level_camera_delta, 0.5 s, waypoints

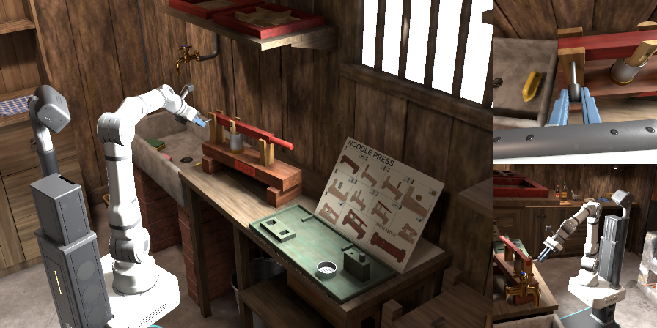R -228 897 2062, 51 72 47, 68 0 -73, 16. Camera 1129, -2 47 88, 100 5 0

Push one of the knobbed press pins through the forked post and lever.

R520499519500500501491
